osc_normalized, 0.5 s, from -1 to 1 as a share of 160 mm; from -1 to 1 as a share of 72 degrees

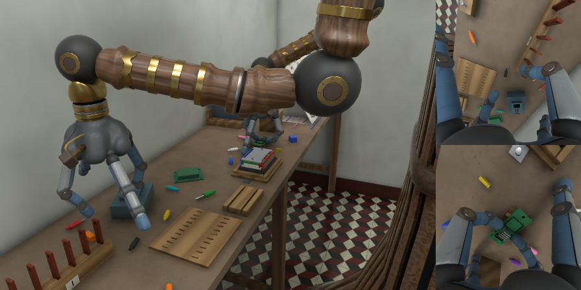R 482 -321 14, 0 -1 -100, 99 -17 0, 35, tips 0 -29 163, 127 0 172, 0 26 163, -129 0 171. L 523 419 159, 1 0 -100, 36 93 0, 71, tips 0 45 179, 146 0 158, 0 -45 179, -144 0 160. Base. Camera 34 820 513, 46 -80 -39, -88 -47 -5

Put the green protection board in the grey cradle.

[-0.040, 0.121, 0.461, 0.001, -0.001, 0.026, 0.79, 0.000, 0.000, 0.000, 0.000, 0.000, 0.000, 0.000, 0.000, 0.000, 0.039, 0.000, 0.022, 0.000, 0.000, 0.000, 0.000, 0.000, 0.000, 0.28, 0.000, 0.000, 0.000, 0.000, 0.000, 0.000, 0.000, 0.000, 0.000, 0.000, 0.000, 0.000, 0.000, 0.000, 0.000]
